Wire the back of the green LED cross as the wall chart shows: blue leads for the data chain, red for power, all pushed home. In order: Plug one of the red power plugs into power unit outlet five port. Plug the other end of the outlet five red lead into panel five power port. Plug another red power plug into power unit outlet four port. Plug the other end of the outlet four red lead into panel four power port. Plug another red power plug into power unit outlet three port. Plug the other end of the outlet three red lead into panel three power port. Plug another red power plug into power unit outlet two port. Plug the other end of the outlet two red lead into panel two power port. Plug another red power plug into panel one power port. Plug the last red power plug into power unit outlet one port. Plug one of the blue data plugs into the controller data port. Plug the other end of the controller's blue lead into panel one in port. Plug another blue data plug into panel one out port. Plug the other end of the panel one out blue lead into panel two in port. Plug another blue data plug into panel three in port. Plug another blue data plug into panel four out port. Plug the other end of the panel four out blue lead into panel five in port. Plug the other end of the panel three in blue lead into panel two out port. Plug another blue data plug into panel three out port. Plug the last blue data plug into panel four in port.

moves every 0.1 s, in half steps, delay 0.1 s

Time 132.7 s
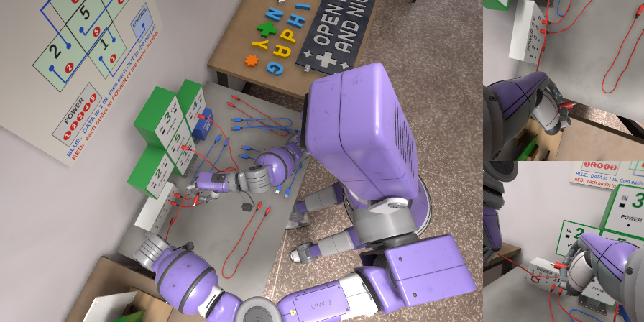C569 R459723307443579478420452534001t518534606i519556608m507545563r490543556e551738357 L451733249532571438539430440002t518466606i518443608m506455564r490457557e506668227

R502470528506540509500e464496483 L515500522509442484500
R509472525504538507500e467498476 L515504525513442485500
R509470523503538505500e473498467 L513502526514442487500
R511474522503536505500e479500455 L515504525516442487500
R511472522505536505500e482498453 L515502524518442486500
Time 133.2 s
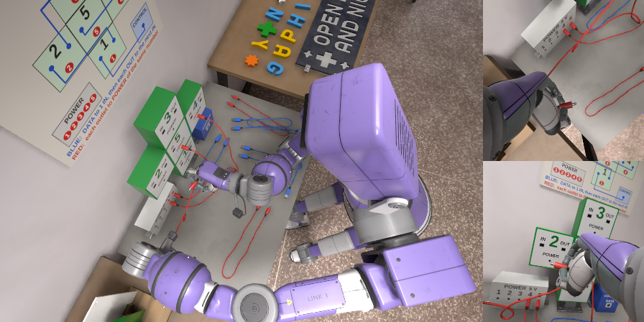C569 R459714316434575503440445558001t518534606i519556608m507545563r490543556e542737351 L456733257567569471556428459002t518466606i519443608m506455564r490457557e505671233

R511474522505538505500e480498453 L515506524518440488500t500495498
R510472520505536505500e479492455 L515502525518442490500t500496498
R511474522505538503500t500506497i501494497m500500499e477492458 L517506525519440492500t500495498
R511472524505538503500t500504498i501497498e476490460 L517502525519440492500
R509472525507538503500m500500501e483490455 L517504525521440494500i501506497
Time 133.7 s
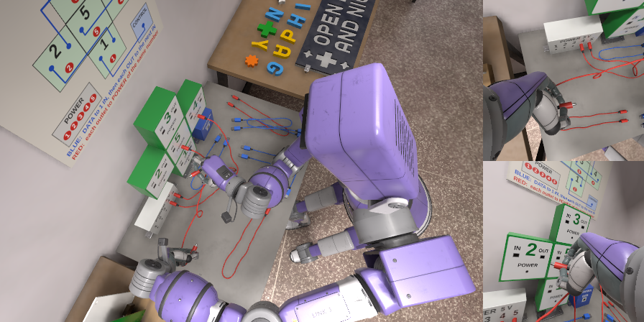C569 R462707323436572528464440572001t518534606i518556608m507545563r490543556e537736340 L461734266575563522566428480002t518466606i519443608m506455564r490457557e508676223

R509472523507536503500i501496498e483490458 L516504527522440496500t501493497i501507496m500500499r500500499
R511472522507536503500r500500501e475488468 L516502527522440496500i502508496
R511472524507536503500e462484481 L518504527522438498500i502507496e549520431
R509472525507536503500e465484478 L518504527520440500500i501508496
R509472523507536503500e479484467 L518504527520440500500t501491496
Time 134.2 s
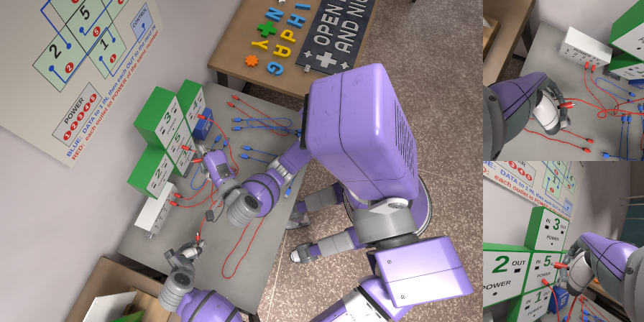C569 R466700331447568551491435576002t518534606i519557608m507545564r490543557e530733331 L464734275552552568568427504002t518466606i520444608m507455563r490457556e519682205

R509474523506538501500e488484460 L520506527521440502500t501492496
R509472525506538501500e486482462 L518504527521438504500
R509474525508536500500e485484466 L518504527521440504500
R509474523508534500500e483482469 L518504529521440504500t500493497i501507497
R505476524506532499500e482482473 L518504529520444506500t500496498i501505498e537546491
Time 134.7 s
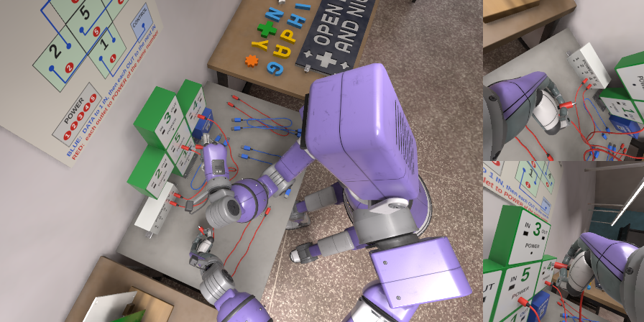C569 R469692338467564570516431570002t518534606i519557608m507545564r490543557e526729322 L467735283506538592562426526002t518466606i518444608m507455563r490457556e532685193

R497480523506530499500e478480480 L515502525516452507500t500495498
R477492525504522499500e473482495 L507502517511464504500i501505497m500500501
R458504527502512500500 L502500508507478503500t500496498
R446512525i501494497
R444516524t501505498r500500499 L500500502r500500501
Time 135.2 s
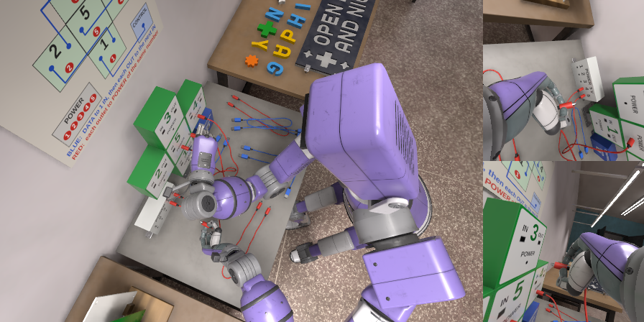C569 R464690344482561577529429563002t518534606i519557608m507545564r490543557e519724319 L469735287474528593555425538002t518466607i518443608m507455564r490457556e539696193

R455514517t501506497i501493496m500500499
R470508512t501507497i501492496e483494516
R485504507t500508496
Rt500505497i501494497
Rt500503498i501496498
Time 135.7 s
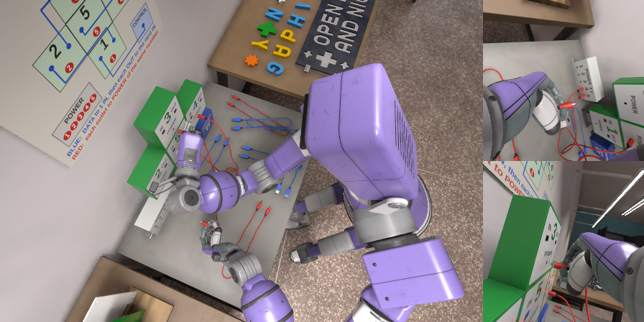C569 R455692348482561577529428563001t518534606i518557608m507545563r490543556e514722322 L469735288474527593555425538002t518466606i518443608m507455564r490457557e539697193

hold
Rm500500501r500500501
Rt500503499
hold
hold
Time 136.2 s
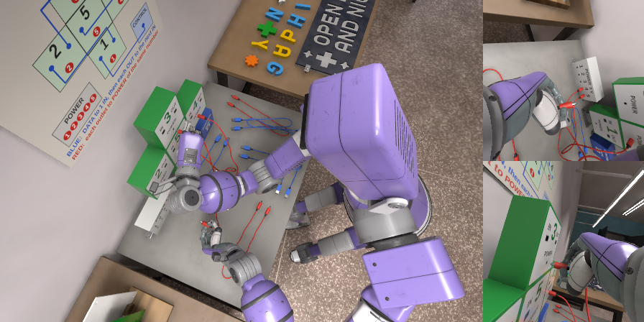C569 R455692348482561577529429564002t518534606i519557608m507545564r490543557e514722322 L469735288474527593555425538002t518466606i518443608m507455564r490457557e539697193

hold
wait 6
R495500503500502500500
R489500506
R489500506 Lt499496498
R493498506
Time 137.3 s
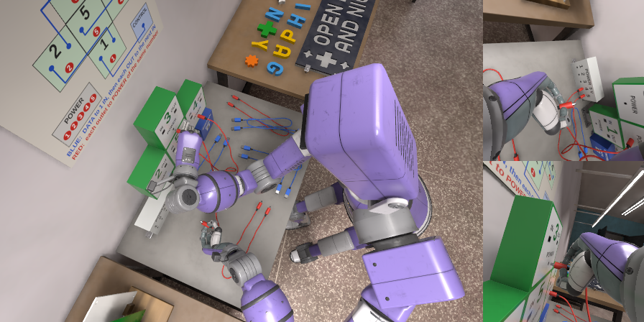C569 R454692349483561577530429563002t518534606i519557608m507545564r490543557e513721322 L469735288474527593555425538002t518466606i518443608m507455564r490457557e539697193

R496496501
R495498497
R495502495t500504498
R497504496
R498506500r500499500
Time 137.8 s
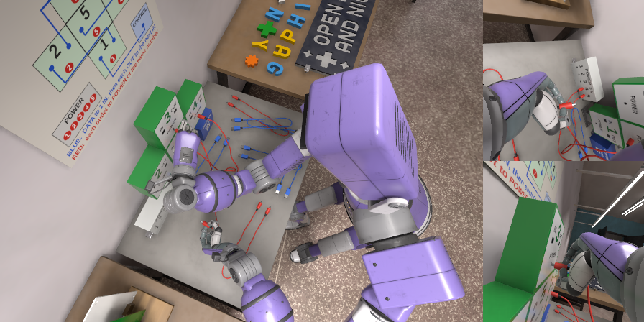C569 R453692348483561577530429563002t518534606i519557608m507545564r490543557e512720322 L469735288474527593555425538002t517466606i518443608m507455564r490457557e539697193

R501506504
R501500506
R499496506
R496496503
R494500499t501504498
